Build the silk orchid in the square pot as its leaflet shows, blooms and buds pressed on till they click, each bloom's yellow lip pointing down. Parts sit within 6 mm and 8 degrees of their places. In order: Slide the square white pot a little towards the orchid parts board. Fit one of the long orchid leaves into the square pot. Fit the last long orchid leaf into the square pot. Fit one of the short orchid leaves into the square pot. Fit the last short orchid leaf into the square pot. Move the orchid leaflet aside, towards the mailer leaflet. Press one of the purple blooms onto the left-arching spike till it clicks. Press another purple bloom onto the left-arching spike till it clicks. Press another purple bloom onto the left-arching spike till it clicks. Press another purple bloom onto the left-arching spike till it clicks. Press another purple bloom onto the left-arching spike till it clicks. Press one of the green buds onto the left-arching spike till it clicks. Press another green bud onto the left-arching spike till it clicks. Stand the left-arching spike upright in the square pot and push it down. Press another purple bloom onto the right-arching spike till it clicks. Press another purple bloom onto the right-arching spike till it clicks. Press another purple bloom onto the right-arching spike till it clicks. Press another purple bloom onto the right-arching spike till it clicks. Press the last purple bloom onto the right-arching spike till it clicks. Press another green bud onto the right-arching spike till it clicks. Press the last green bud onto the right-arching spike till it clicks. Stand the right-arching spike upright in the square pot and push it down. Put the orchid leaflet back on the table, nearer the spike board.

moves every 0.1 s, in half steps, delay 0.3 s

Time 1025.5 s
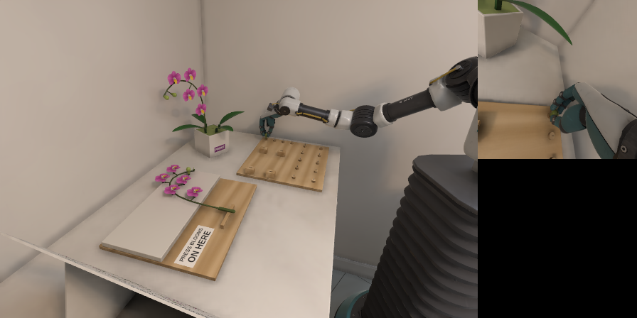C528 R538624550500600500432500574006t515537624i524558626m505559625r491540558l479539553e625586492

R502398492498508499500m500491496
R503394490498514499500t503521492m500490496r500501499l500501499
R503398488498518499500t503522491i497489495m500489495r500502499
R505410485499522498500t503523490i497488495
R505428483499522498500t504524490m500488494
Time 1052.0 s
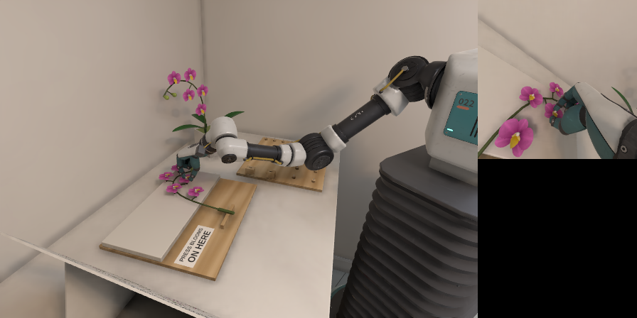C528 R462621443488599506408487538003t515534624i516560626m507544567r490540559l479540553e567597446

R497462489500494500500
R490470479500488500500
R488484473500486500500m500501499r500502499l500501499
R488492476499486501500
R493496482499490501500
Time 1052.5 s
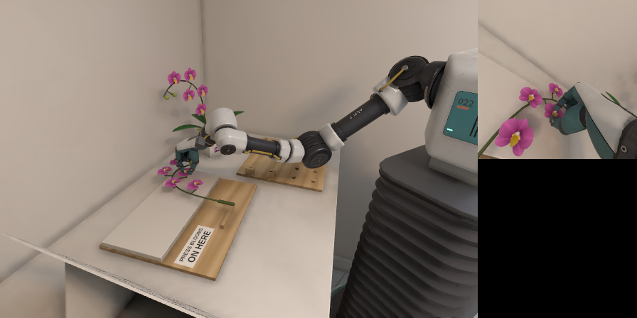C528 R461613441488599505407487534003t515534624i516560626m507544563r490541557l478541551e565594445

R499496493
hold
hold
R503506500
R503518500
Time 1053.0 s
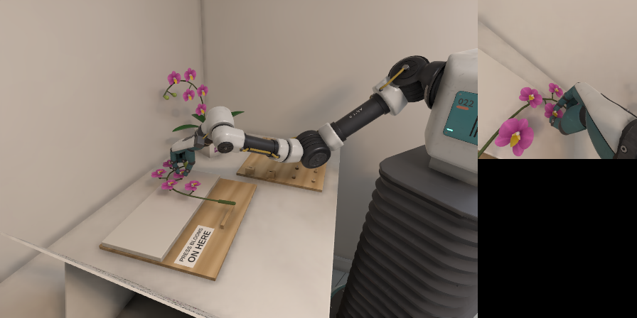C528 R459613437487599504405487528003t515534624i516560626m507545563r490543556l478542550e563593443

R503526500
R503524500
R503518500
R504512499
R504504499
hold
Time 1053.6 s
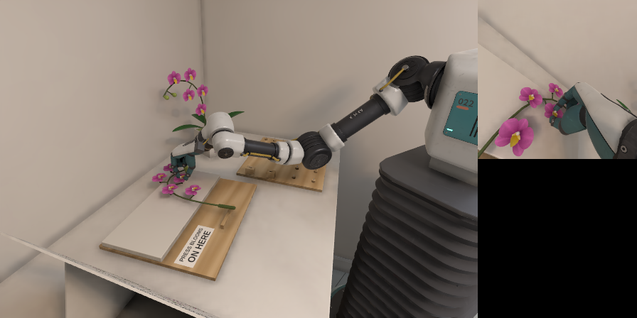C528 R459618438487599504405487528003t515534624i516560626m507545563r490543556l478542550e565595443

hold
hold
hold
Rt501506498i501493498
Rt500501500i500499500
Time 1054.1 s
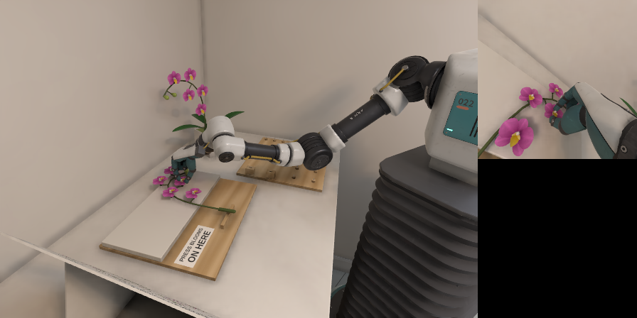C528 R459620438487599504405487528003t515534624i516560626m507545563r490543556l478542550e565595443

Rt500498500i500502500
Rt500496500i500504500
Rt500494500i500506500m500500502r500499502l500499501
Rt500494500i499505500m500497504r500500504l501498505
Rt500497500i500502500m500499505r500499503l500499504
Rm500499508r500498506l500500504
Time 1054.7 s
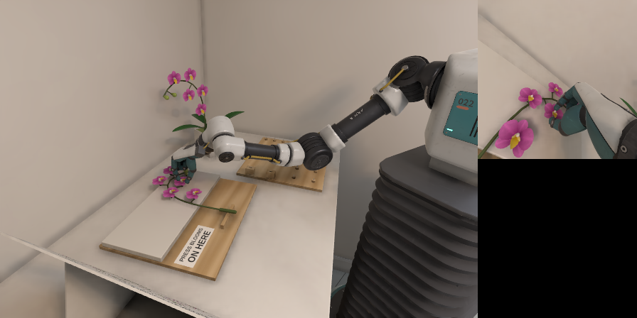C528 R459620438487599504405487528010t515530624i516565626m507545563r490543556l478542551e565595443

Rl500499504
Rm499500505r500500503
R503492500r500500502l501499503
R504484499m500500502r500500502
R504472499
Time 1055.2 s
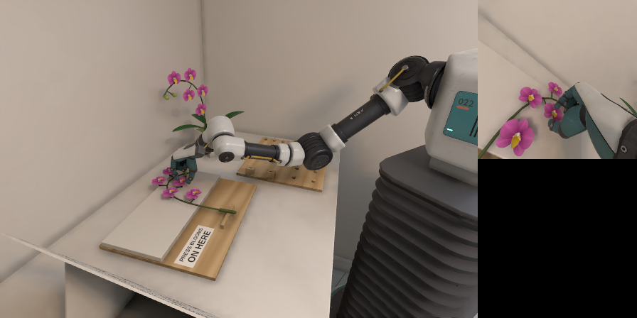C528 R459620438487599504405487528013t515527624i516567626m507543572r490541564l478539558e565595443

R507464499
R507462499r500500501
R507464499
R506470497
R504476499
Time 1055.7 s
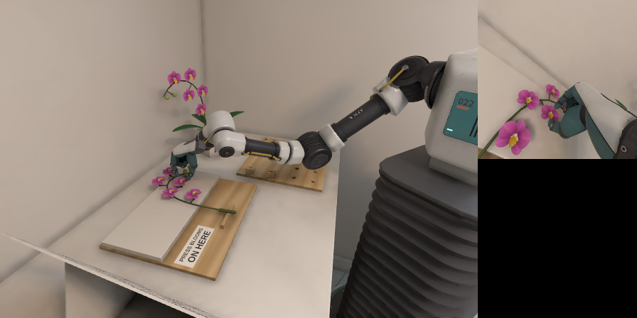C528 R459614437487599504405486528013t515527624i516567626m507543574r490541566l479539559e565594444

R504484499
hold
hold
hold
Rt500499500i499502500m500500501
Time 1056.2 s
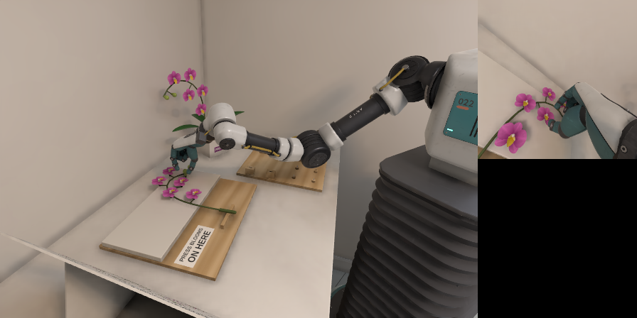C528 R460610437487599504405487528013t515527624i516567626m507543574r490540566l479539559e564593444

Rt500491502i500511502m499501512r500499505l500499501
Rt500477502i500525501m498510532r499501525l501498515
Rt500467499i504530499m497538546r497527550l499510538
Rt500471497i504525497m497559537r497556549l495542546
Ri505515497m500551517r499556528l492565526
Rm501525501r500536505l494550506
Rm501510499r500519498l499522495
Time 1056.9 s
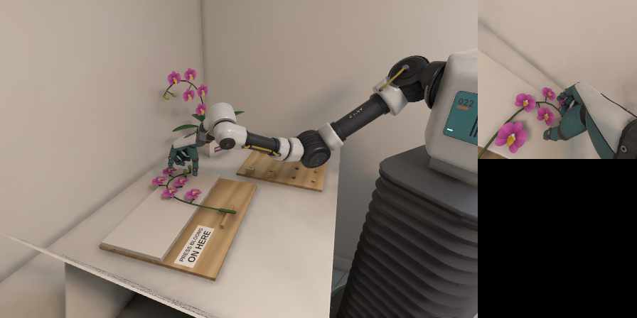C528 R460610437487599504405487528078t515495625i518600626m503578623r488564617l478550599e564593444

Rm500504500l500509496
Rt500499500
Rt500502501i500498501m500499500r500500499l500503499
R507492496500494500500t500511501i500484501m500488500r500489500l500493504
R513488490499484499500t500512501i500485501r500489500
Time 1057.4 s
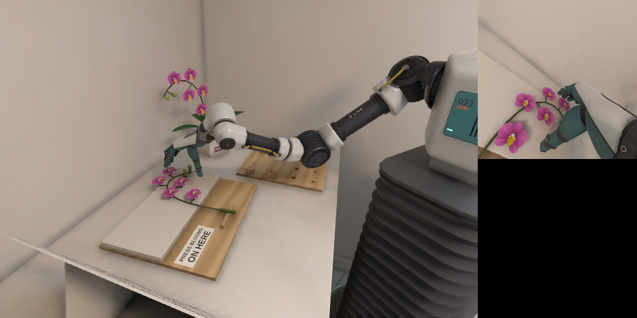C528 R460610437487599504405487528096t515488623i521606624m504607625r487606622l472603603e564593444

R520486483497474497500t500513500i500489500m500489500r500488500l500490505
R526488481496466493500t500511500i500490500m500488500r500489500l500489503
R529492478496460493500t500513500i500488500m500488500r500489500l500489502
R529494475494458491500t500514500i500489500m500488500r500488500l500486501
R529496475493460493500t500512500i500489500m500488500r500488500l500488500
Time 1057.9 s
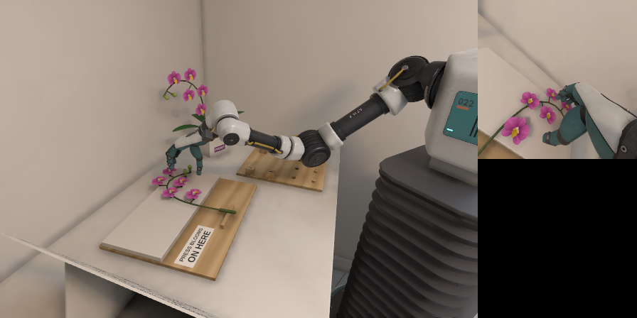C528 R463609434489599501402489513070t515504624i521588626m504591626r487591622l472591609e565594448

R529496475493460493500t500510500i500488500m500488500r500488500l500488500
R529498475494460494500t500509500i500488500m500488500r500488500l500489500
R530498473496458493500t500509500i500494500m500494500r500493500l500495500
R530498473494460491500t500503500i500496500m500494500r500494500l501496500
R529498475494460491500t500503500
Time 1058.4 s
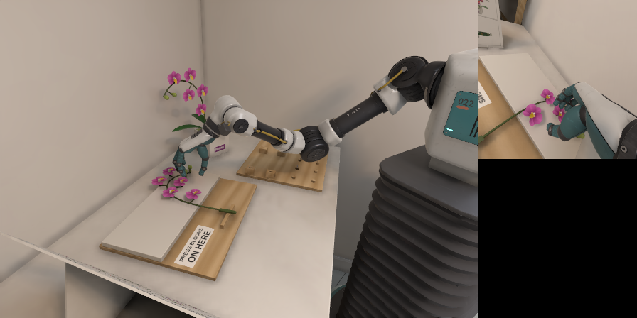C528 R470609428496600494402495479033t515522624i521569626m504571626r487572622l472571609e566594456

R529500475494460491500t500502499i500497499m500498499r500497500l500499500
R529500475494458494500t501507498i500496499m500498499
R529502475493460493500t500502500i500499500
R529504475494460491500t500505499i500498499m500498499
R527504473494460491500t500508498i500496498m500497499
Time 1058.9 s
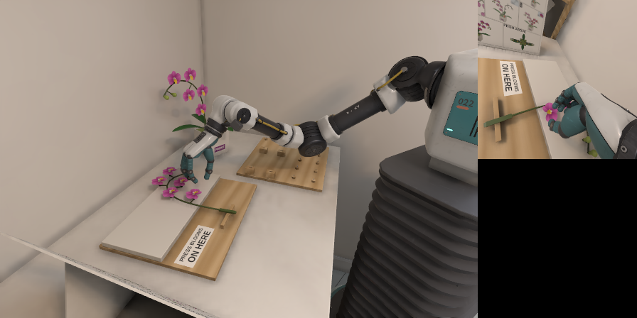C528 R477609422505599490415499447020t515529624i521563625m504565625r487565622l472567609e565591460

R529504472494458494500t500498501i500502501m500500501
R530506473494458494500i500504501
R530508473496460493500m500502501
R529510475494460491500
R527512473494460491500
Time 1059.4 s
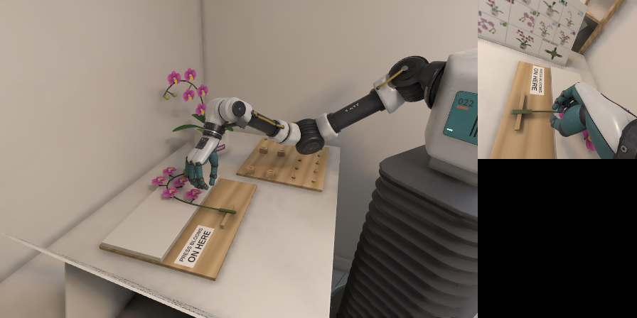C528 R484611415515598489439501421017t515531624i521563625m504564625r487565622l472567609e563589459

R526516475496462493500
R524518476497468494500
R520520483496476496500
R516524487497482497500
R510518493499488499500
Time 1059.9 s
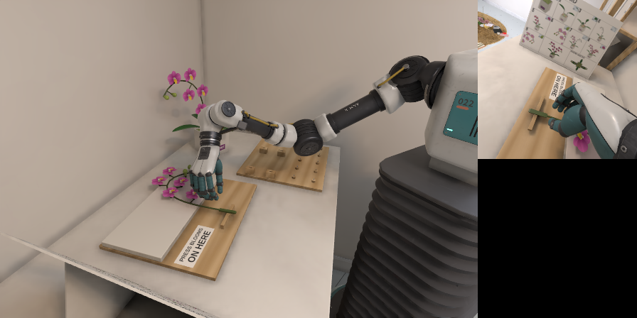C528 R490616409525596492469500405021t515529625i521565625m504565625r487565622l472567609e560587452

R507508496
hold
hold
hold
R501504499499502504500
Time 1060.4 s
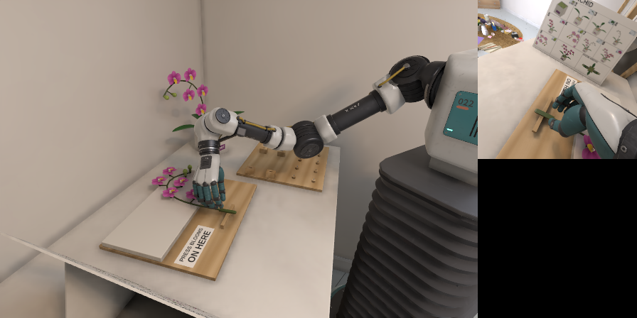C528 R492620408527596493476499403021t515529625i521565625m504565625r487565622l472567609e559587449

R501512499499502507500
R501520499497502511500
R501524499498502513500
R503524497497502511500
R503520497499502507500
R501514499499502504500
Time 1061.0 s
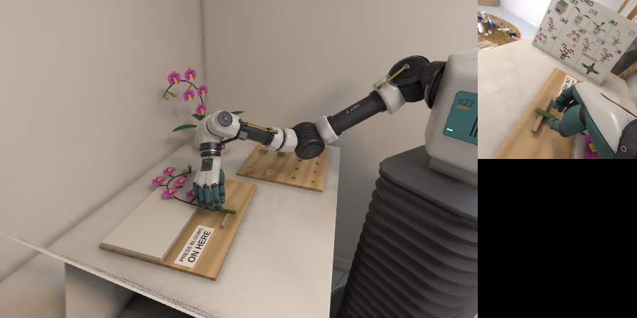C528 R491623408522597491475496403021t515529625i521565625m504565625r487565622l472567609e562590451

R501512499
hold
hold
hold
Rt500506500i500496500m500495500r500494500l500495500
